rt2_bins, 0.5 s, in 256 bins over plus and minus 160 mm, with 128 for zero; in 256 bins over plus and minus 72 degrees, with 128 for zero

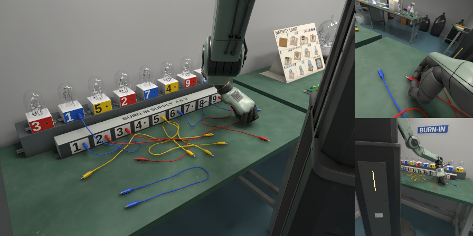R 99 -531 4, -16 -32 -93, -89 45 0, 0, tips 22 43 128, 25 66 130, 8 52 77, -13 50 70. Base. Camera 9 427 554, 34 -79 -51, -92 -39 0

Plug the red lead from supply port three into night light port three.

0 155 156 159 125 122 138 255 128 127 128 128 129 129 128 129 128 128 129 127 128 128 128
